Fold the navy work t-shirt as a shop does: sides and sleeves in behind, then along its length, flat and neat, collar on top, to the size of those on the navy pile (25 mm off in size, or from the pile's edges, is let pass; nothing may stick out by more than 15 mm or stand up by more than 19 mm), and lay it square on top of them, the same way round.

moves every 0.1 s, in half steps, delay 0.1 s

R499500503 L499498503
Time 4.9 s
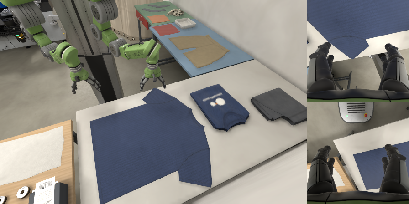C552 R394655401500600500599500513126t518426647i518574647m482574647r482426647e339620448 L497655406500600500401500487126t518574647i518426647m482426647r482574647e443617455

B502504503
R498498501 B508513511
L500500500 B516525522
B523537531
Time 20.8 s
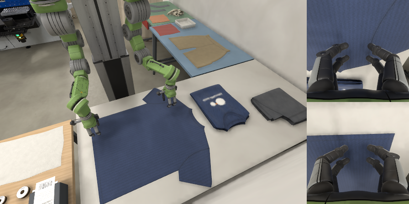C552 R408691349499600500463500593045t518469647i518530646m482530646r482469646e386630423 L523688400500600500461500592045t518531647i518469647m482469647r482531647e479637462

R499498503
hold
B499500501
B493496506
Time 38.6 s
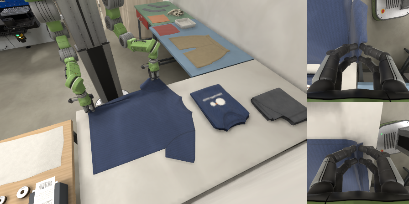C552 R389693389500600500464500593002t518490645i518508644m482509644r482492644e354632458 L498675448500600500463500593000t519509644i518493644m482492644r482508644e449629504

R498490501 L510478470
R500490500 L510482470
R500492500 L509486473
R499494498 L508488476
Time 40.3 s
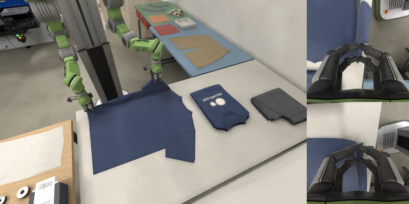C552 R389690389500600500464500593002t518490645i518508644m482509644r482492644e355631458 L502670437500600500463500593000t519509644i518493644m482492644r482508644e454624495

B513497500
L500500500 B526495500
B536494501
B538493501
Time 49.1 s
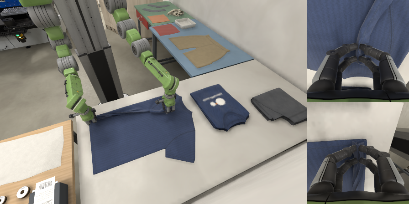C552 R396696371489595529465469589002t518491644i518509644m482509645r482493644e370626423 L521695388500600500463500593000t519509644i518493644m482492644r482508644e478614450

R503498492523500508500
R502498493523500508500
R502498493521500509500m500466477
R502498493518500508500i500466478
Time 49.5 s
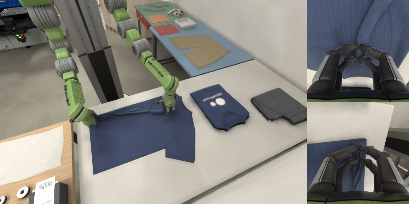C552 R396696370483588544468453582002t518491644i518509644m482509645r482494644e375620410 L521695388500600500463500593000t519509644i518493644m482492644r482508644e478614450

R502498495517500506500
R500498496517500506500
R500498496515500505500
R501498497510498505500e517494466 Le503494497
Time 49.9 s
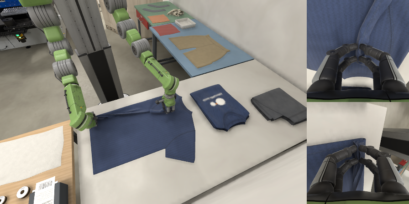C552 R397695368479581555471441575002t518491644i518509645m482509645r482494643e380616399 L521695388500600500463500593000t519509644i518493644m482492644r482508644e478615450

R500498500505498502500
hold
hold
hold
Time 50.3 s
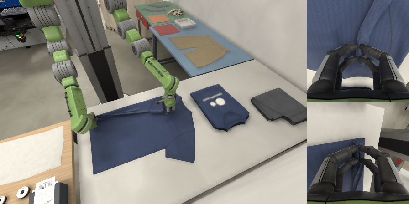C552 R397695368478579557471439573002t518492644i518509645m482509645r482494643e381616397 L521695388500600500463500593000t519509644i518493644m482492644r482508644e478614450

hold
hold
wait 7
R499496503t500521488i500467479m500468479r500529481
Rt500511495i500480490m500480490r500516492
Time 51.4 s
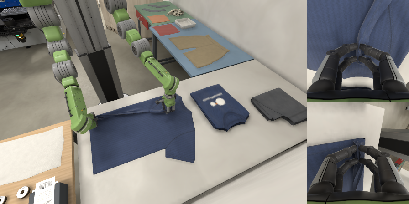C552 R397695368478579557471439573002t518492644i518509645m482509645r482494643e381616398 L521695388500600500463500593000t519509644i518493644m482492644r482508644e478614450

R497494503t500498501i500499499m500499499r500498501
Rt500493503i500507502m500507502r500490504
R498494505t500489502i500511501m500511502r500486503
R498494505t500492501i500508501m500508502
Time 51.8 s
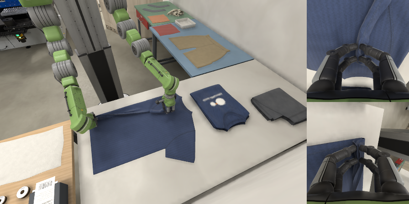C552 R397695368478579557471439573007t518488646i518511646m482510645r482491645e381616398 L521695388500600500463500593000t519509644i518493644m482492644r482508644e478614450

R498494505t500492500i500508500m500508500r500491500
R498494505t500498500i500502500m500503500r500498500e500504500
R498494505t500496500i500505500m500506500r500495500e499506503
R498494505i500503500m500504500r500497500e500504500
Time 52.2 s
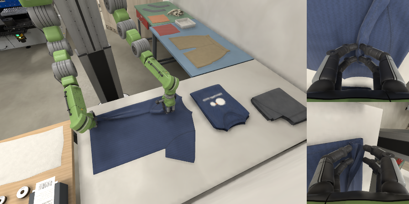C552 R397694369478579557471439573026t518479647i518521646m482520646r482479647e380616399 L521695388500600500463500593000t519509644i518493644m482492644r482508644e478615450

Rt500495500i500506500m500506500r500494500e500500500
R498494505t500498500i500503500m500502500r500498500
R498494505t500495500i500506500m500506500r500495500
R498494505t500498500i500503500m500503500r500498500
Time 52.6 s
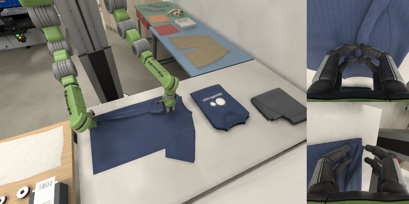C552 R396693369478579557471439573035t518474647i518526646m482525647r482474647e380616400 L521695388500600500463500593000t519509644i518493644m482492644r482508644e478614450

R499494503t500494500i500505500m500506500r500494500
R499494503t500498500i500502500m500502500r500498500
Rt500495500i500504500m500504500r500495500
R498496505i500503500
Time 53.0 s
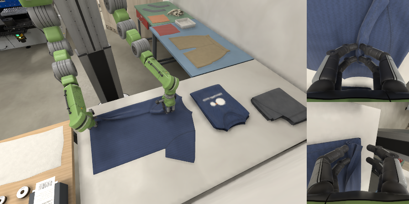C552 R396692369478579557471439573044t518470647i518530647m482530647r482470647e380615400 L521695388500600500463500593000t519509644i518493644m482492644r482508644e478614450

hold
hold
hold
hold
R500498496496500500500
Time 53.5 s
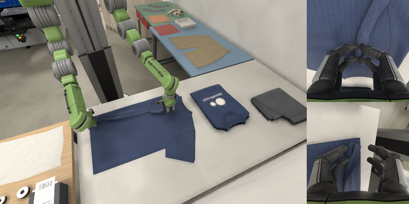C552 R396692370478579557471439573050t518467647i518532646m482532647r482467647e380615400 L521695388500600500463500593000t519509644i518493644m482492644r482508644e478614450

R505498490490502497500
R506500487487500494500
R505500485487500494500
R507500480484500493500
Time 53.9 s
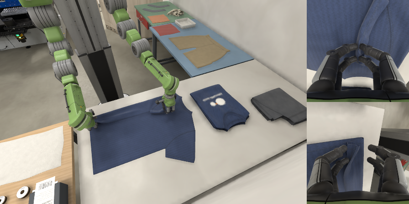C552 R398692366480584551469446578050t518467647i518532646m482532647r482467647e379618402 L521695388500600500463500593000t519509644i518493644m482492644r482508644e478614450

R508498477483500494500
R508498477482500492500
R510498477479500491500
R510498475479500491500
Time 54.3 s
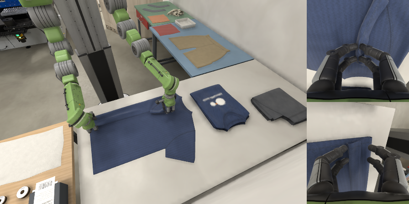C552 R400693360485591539467458584050t518467647i518532646m482532647r482467647e377621405 L521695388500600500463500593000t519509644i518493644m482492644r482508644e478614450

R511496472479500491500
R511496472477502492500
R511496472477502492500
R510496475480500493500
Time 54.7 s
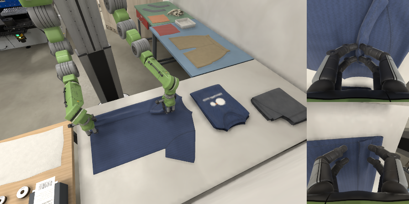C552 R402692354491597525465474590050t518467647i518532646m482533647r482467647e376625409 L521695388500600500463500593000t519509644i518493644m482492644r482508644e478614450

R510494475480500493500
R508494477480500493500
R509494479482500492500
R507494480483500494500
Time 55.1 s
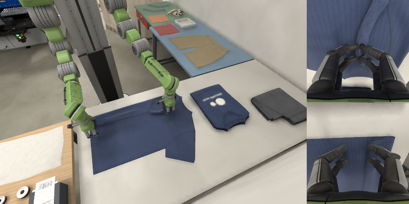C552 R405691348496599511464488593050t518467647i518532646m482533647r482467647e375628411 L521695388500600500463500593000t519509644i518493644m482492644r482508644e478614450

R506496483484500493500
R505496485487500494500
R504494488490500495500
R502496495492500497500
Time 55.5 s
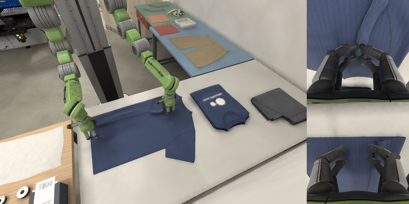C552 R406691344499600502464498593050t518467647i518532646m482533647r482467647e374630413 L521695388500600500463500593000t519509644i518493644m482492644r482508644e478614450

hold
hold
hold
L497498503
L496498506 B501500499
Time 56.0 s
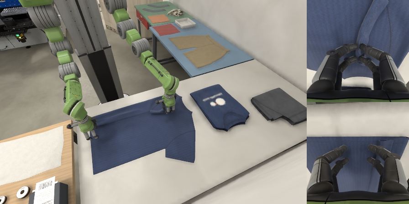C552 R406691344500600500464500593050t518467647i518532646m482533647r482467647e373630414 L521695388500600500463500593000t519509644i518493644m482492644r482508644e478614450

L495498508 B503501499
L495498510 B504502498
L496498512 B505502498
L496500517500498500500 B505502497
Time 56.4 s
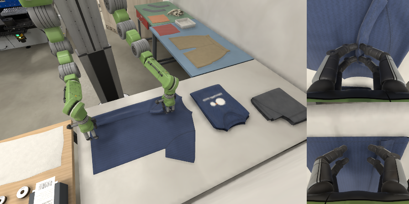C552 R407691343500600500464500593050t518467647i518532646m482533647r482467647e374630413 L521695388500600500463500593000t519509644i518493644m482492644r482508644e478616450

L494498517 B507502496
L491498521 B508503496
L490498523500498500500 B509503495
L490500525e489524521 B509504495
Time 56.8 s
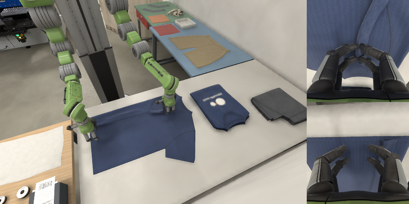C552 R407691341500600500465500594050t518467647i518532646m482533647r482467647e376630411 L521695388500600500464500593000t519509644i518493644m482492644r482508644e478620451

L491498527500498500500 B511504494
R501498502 L488498530500496500500 B512505494
L488498530 B512505493
L486500531501498502500 B513505493
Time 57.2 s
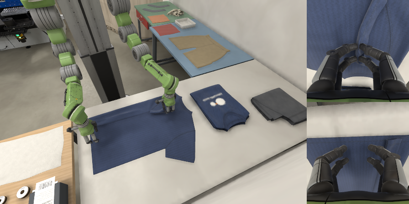C552 R409691338500600500467500594050t518467647i518532646m482533647r482467647e378631409 L521694388501600500463501593000t519509644i518493644m482492644r482508644e478624452

L487500533501496502500 B514505493
L486500536 B515505492
L486500536500496500500 B515506492
L484498536 B515506492
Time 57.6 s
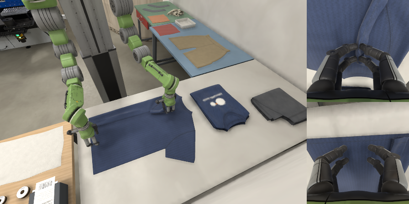C552 R410691333500600500469500595050t518467647i518532646m482533647r482467647e382631404 L521695388500600500463500593000t519509644i518493644m482492644r482508644e478629453

L485500538500496500500 B515506492
L486500540 B516506491
L484498541503496501500 B517506491
L483500539503496501500 B517506491
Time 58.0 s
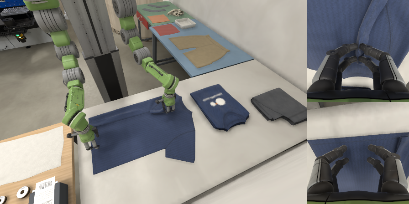C552 R412691328500600500471500596050t518467647i518532646m482533647r482467647e385631400 L521695388500600499463501593000t519509644i518493644m482492644r482508644e479632454

L485500538500496500500 B516506491
L485500538500496500500 B516506491
L486498540 B516506491
L485498538500498500500 B516506491
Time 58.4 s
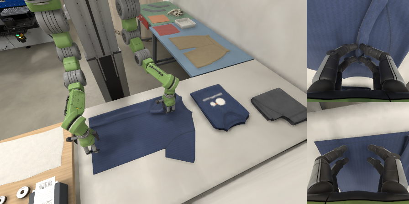C552 R413691323500600500474500597050t518467647i518532646m482533647r482467647e389631396 L521695388500600500463500593000t519509644i518493644m482492644r482508644e480634454

L485500538500496500500 B516506492
L484500536 B516506492
L486500536503496501500 B515506492
L488500535 B514506492
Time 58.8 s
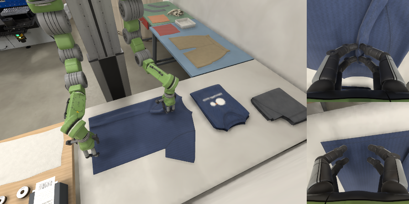C552 R415691318500600500476500597050t518467647i518532646m482533647r482467647e392631391 L521695388500600499463501593000t519509644i518493643m482492644r482508644e481636454

L488500535500496500500 B514505493
L486498531 B513505493
L486498529500498500500 B512505493
L487498528501498502500 B512505493
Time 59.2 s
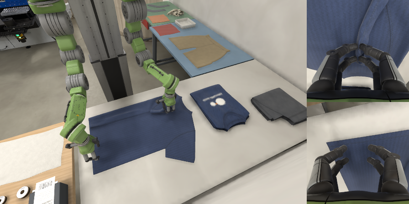C552 R416691314500600500478500598050t518467647i518532646m482533647r482467647e394631389 L522695389500600500463501593000t519509644i518493643m482492644r482508644e481637455

L491500527501496502500 B511504494
L492500523 B510503495
L491498521 B509503496
L491498521 B508503496
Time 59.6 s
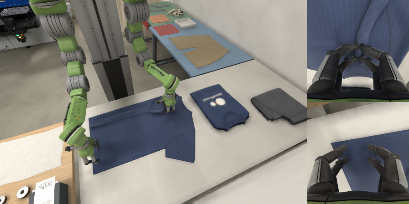C552 R417691310500600500480500598050t518467647i518532646m482533647r482467647e396631385 L522695388500600500463500593000t519509644i518493643m482492644r482508644e482637455

L492500518500498500500 B506503496
L495500515 B505502497
L496500512 B505502497
L497498510 B504501498
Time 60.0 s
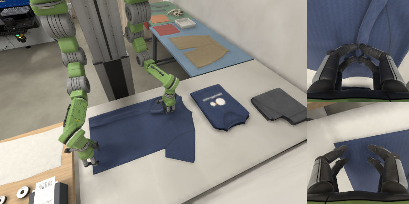C552 R417691309500600500481500598050t518467647i518532646m482533647r482467647e397631383 L522695388500600500463500593000t519509644i518493643m482492644r482508644e482637455

hold
L498500505 B501501500
hold
hold
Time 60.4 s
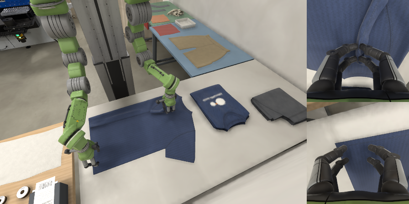C552 R417691308500600500481500598050t518467647i518532646m482533647r482467647e398631383 L522695388500600500463500593000t519509644i518493643m482492644r482508644e482637455

hold
L500498500
hold
hold
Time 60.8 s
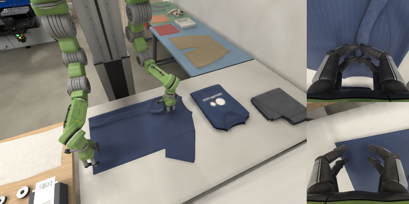C552 R417691308500600500481500598050t518467647i518532646m482533647r482467647e398631383 L522695388500600500463500593000t519509644i518493643m482492644r482508644e483637455

hold
hold
hold
L500500500505500502500
L501500497510500505500
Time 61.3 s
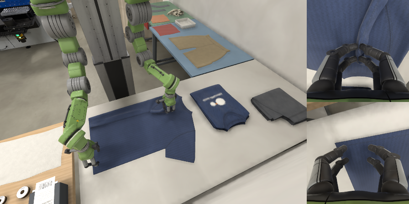C552 R417691308500600500481500598050t518467647i518532646m482533647r482467647e398631383 L522695389500600500463500593000t519509644i518493643m482492644r482508644e483637455

L500498494515500505500
L500498494517500506500
L502498493518500508500
L502498493521500509500
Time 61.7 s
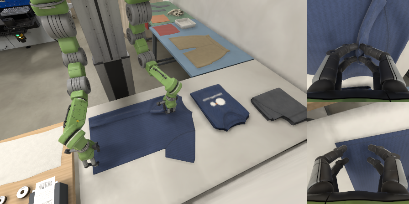C552 R417691308500600500481500598050t518467647i518532646m482533647r482467647e398631383 L522695387495599512464487592000t519509644i518493643m482493644r482508644e486635448

L500498494523500508500
L500500494523500510500r500466477
L502500493525500510500
L502498493525500510500
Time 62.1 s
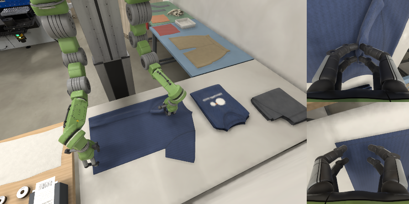C552 R417691308500600500481500598050t518467647i518532646m482533647r482467647e398631383 L522695386488594530465467588000t519509644i518493643m482493644r482508645e493629435

L502498493523500508500
L502498493521500509500
L500498496520500507500
L500498496517500506500
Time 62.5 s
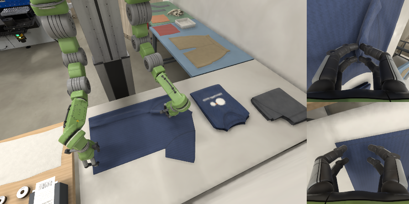C552 R417691308500600500481500598050t518467647i518532646m482533647r482467647e398631383 L522694385482587546468451581000t519509644i518493643m482493644r482508645e499623423

L499500496516500507500
L499500496513500506500
hold
L500498500
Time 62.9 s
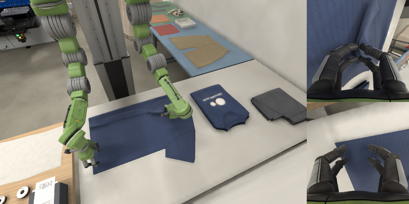C552 R417691308500600500481500598050t518467647i518532646m482533647r482467647e398631383 L522695384479582554470442576000t519509644i518493643m482493643r482508645e502620416

Lm500532479
hold
hold
hold
